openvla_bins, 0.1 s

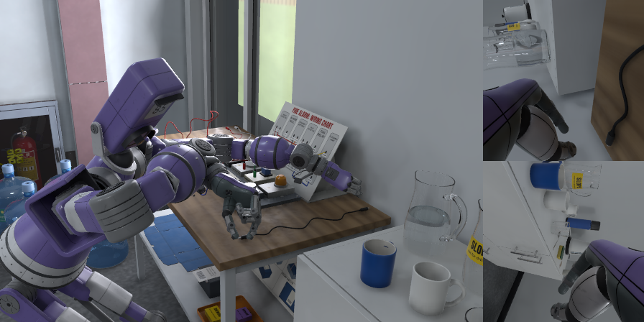R 3 154 1007, 1 80 -60, 100 -1 2, 7, tips 15 32 124, 16 62 126, 6 44 75, -10 40 66. L 389 100 1594, 78 36 52, -42 -33 85, 6, tips 15 -32 125, 16 -62 126, 6 -43 75, -10 -40 66. Base. Camera 1552, 1 -93 -36

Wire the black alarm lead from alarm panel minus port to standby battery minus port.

128 128 128 125 127 128 17 128 128 128 128 128 128 128 128 128 128 128 128 133 136 134 128 128 128 16 128 128 128 128 128 128 128 128 128 128 128 128 128 128 128
